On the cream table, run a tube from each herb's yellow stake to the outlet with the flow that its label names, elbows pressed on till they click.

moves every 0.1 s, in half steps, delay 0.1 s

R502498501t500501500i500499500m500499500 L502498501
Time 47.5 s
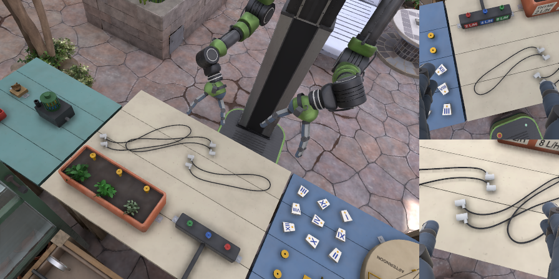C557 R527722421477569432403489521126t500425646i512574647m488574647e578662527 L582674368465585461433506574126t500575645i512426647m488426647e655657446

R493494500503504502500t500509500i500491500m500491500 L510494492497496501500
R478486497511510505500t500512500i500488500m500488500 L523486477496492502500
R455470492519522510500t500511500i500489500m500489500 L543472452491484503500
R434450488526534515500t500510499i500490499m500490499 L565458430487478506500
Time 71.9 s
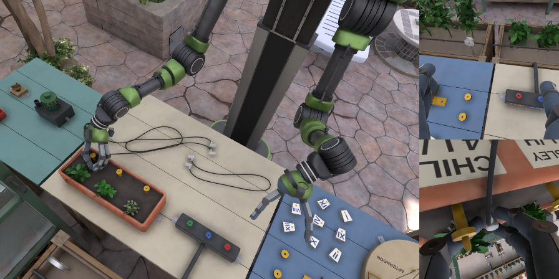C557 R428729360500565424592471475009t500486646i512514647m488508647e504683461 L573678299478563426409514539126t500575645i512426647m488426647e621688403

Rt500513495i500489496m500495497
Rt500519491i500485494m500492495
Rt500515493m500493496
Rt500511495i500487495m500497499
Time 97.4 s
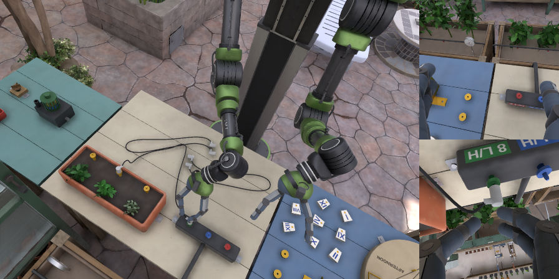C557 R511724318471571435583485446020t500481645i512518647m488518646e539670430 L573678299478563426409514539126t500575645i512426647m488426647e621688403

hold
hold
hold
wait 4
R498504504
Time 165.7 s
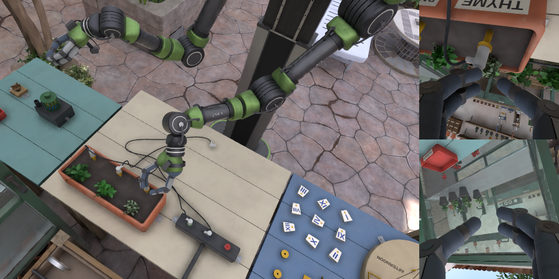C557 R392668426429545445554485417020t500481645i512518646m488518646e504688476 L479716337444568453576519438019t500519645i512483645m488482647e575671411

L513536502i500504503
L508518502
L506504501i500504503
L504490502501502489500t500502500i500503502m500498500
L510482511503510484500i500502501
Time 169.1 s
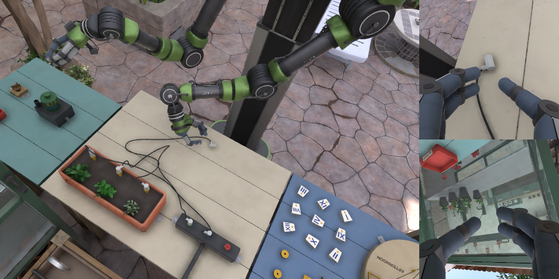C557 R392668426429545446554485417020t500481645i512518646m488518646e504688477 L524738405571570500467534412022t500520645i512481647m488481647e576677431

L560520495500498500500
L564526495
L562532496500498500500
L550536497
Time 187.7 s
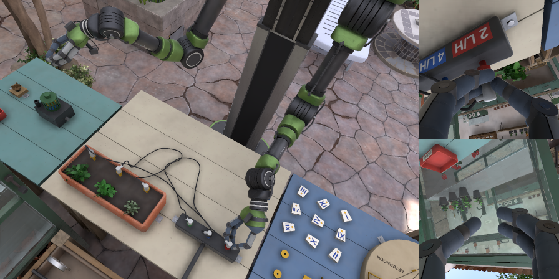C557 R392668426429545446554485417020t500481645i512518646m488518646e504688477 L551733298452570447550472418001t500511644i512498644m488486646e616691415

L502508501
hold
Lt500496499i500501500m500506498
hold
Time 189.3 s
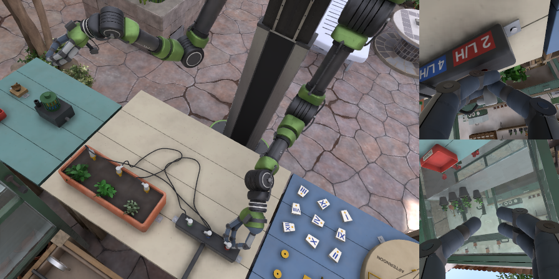C557 R392668426429545446554485417020t500481645i512518646m488518646e504688476 L551736298451569447550472418000t500507642i512503643m488487646e616691414

L501498498t500503500i500497499m500496500
L500496500t500504500i500496500m500496500
L502494501t500510502i500482502m500490500
L508492511t500511503i500480504m500492501
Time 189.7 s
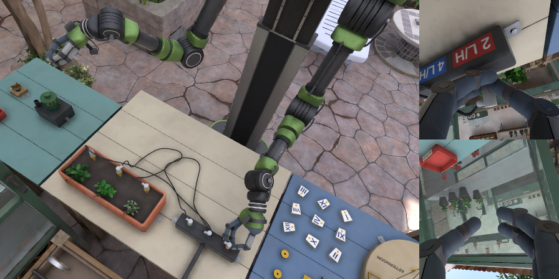C557 R392668426429545446554485417020t500481645i512518646m488518646e504688477 L551736298452570447549472418005t500512642i512497642m488482646e616691414

L517494519t500510504i500483504m500496501
L524498525t500506502i500487503
L528498529t500501501i500497501m500504500
L534488532503496504500t500497499i500502500m500503499
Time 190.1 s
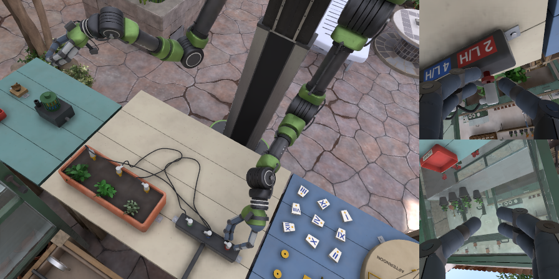C557 R392668426429545446554485417020t500481645i512518646m488518646e504688477 L554735301452570447549472418025t500521645i512480646m488478647e618692418

L539478534506492505500t500488496i500511497m500509497
L536466526512484512500t500497499i500502499m500503499
L528462516516476517500t500489496i500508497m500510497
L515458501521472521500t500506503i500495502m500498502
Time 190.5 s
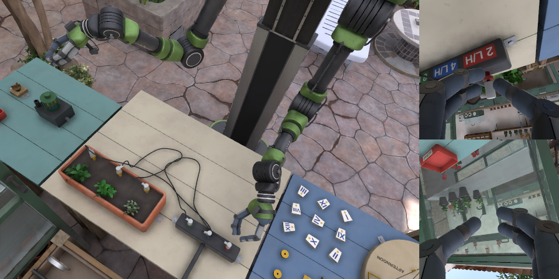C557 R392668426429545446554485417020t500481645i512518646m488518646e504688477 L559731306452570447557479420011t500514643i512486645m488484645e622693423

L505458489522468524500i500496502
L495460478522468524500t500508503
L488466470524468525500
L476474457522468524500
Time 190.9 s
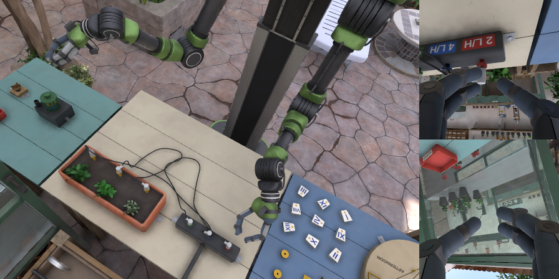C557 R392668426429545446554485417020t500481645i512518646m488518646e504688477 L559725303452570447572497430019t500519645i512483646m488482647e619692418

L468486451522468524500
L463498451519472520500
L467504458516478517500
L478504472511486510500
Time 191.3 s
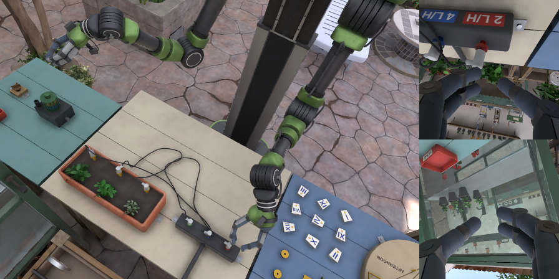C557 R392668426429545446554485417020t500481645i512518646m488518646e504688477 L553724295452570448581513443020t500519645i512482646m488482647e612688408

hold
hold
hold
hold
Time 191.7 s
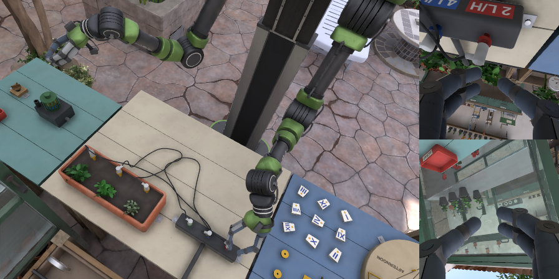C557 R392668426429545446554485417020t500481645i512518646m488518646e504688477 L552724293452571448583516446020t500519645i512482646m488482647e610687405

hold
L501506503
L501512503
L501518503
L502520501
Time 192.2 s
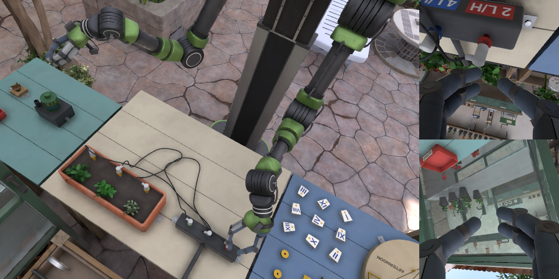C557 R392668426429545446554485417020t500481645i512518646m488518646e504688477 L552725293452571448583516446020t500519645i512482646m488482647e610687405

L505526503
L507536503
L509546504
L511554505i500501501
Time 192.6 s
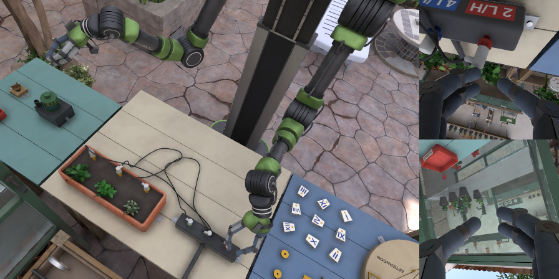C557 R392668426429545446554485417020t500481645i512518646m488518646e504688477 L551726293451569447582517446021t500519645i512480646m488482647e610687405

L513556506
L512556508i500502502
Li500502503
hold
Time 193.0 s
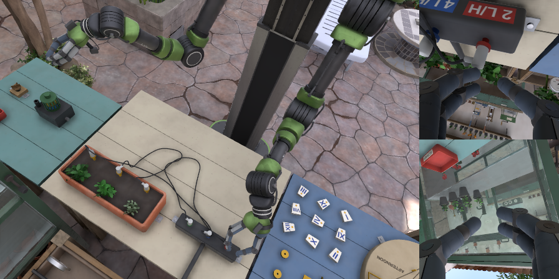C557 R392668427429545445554485417020t500481645i512518646m488518646e504688476 L552727293450568446582518446021t500519645i512481644m488482647e611687405

Li500502504
hold
Li500502505
hold
L508546506
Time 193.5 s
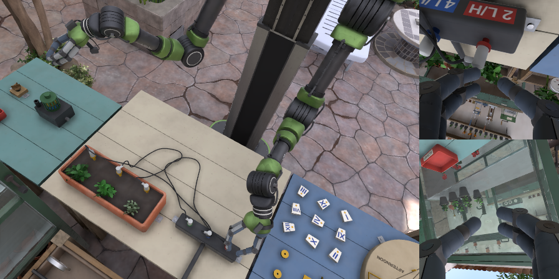C557 R392668427429545445554485417020t500481645i512518646m488518646e504688476 L552727293449568447582519446020t500519645i512481646m488482647e611687405

L505530504i500502504
L503514504
L499498502
L499490502
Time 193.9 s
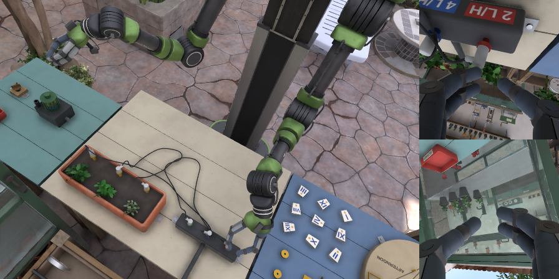C557 R392668426429545446554485417020t500481645i512518646m488518646e504688476 L552726293451570448582518446020t500519645i512483648m488482647e611687405

L499484502
L501474503t500507500i500492501m500493500
L505458507t500515500i500483499m500484500
L513442519t500519500i500479498m500481500
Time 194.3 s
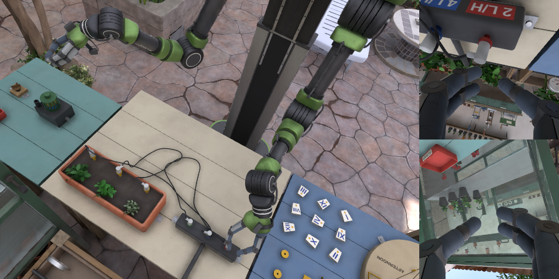C557 R392668426429545446554485417020t500481645i512518646m488518646e504688476 L552723293452571448583516446031t500525646i512477650m488477647e610687405

L524426538i500485497
L535422557
L544424574
L552434585
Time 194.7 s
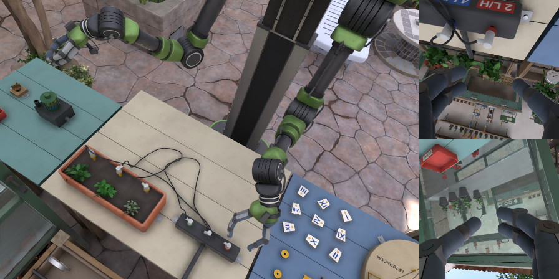C557 R392668426429545446554485417020t500481645i512518646m488518646e504688477 L556712301452571448583516446059t500539646i512463647m488463647e614689411

L555442593
L558450597
L559456599
L554466590
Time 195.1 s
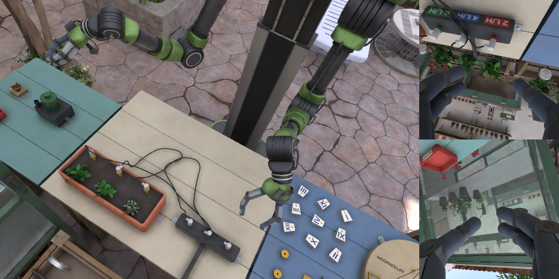C557 R392668426429545446554485417020t500481645i512518646m488518646e504688477 L565703316452571448583516446059t500539645i512462647m488463647e621693422

L543474572
L530484548
hold
hold
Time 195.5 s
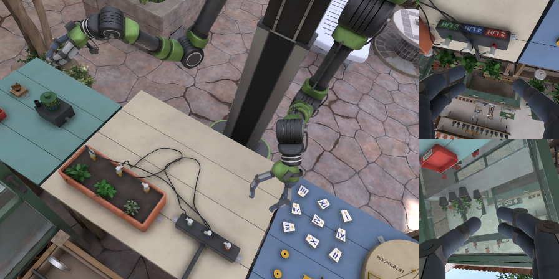C557 R392668426429545446554485417020t500481645i512518646m488518646e504688477 L570699326452571448583516446059t500539645i512462647m488463647e626695429

L503500504
hold
hold
hold
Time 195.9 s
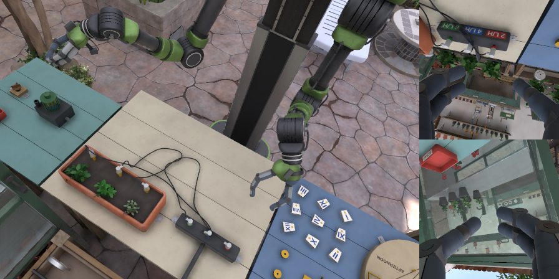C557 R392668426429545446554485417020t500481645i512518646m488518646e504688476 L570699326452571448583516446059t500539645i512462647m488463647e626695429

hold
hold
hold
hold
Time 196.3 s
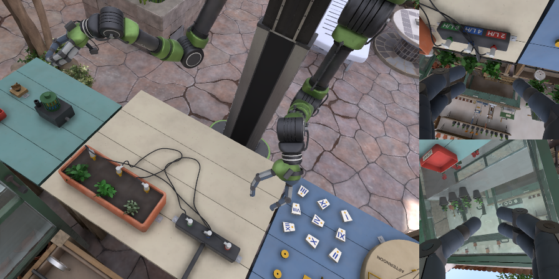C557 R392668426429545446554485417020t500481645i512518646m488518646e504688477 L570699326452571448583516446059t500539645i512462647m488463647e626695429

hold
hold
hold
hold
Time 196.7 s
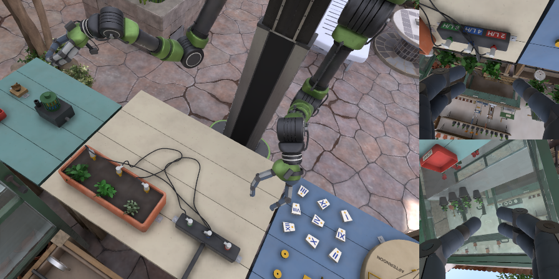C557 R392668426429545446554485417020t500481645i512518646m488518646e504688477 L570699326452571448583516446059t500539645i512462647m488463647e626695429

done
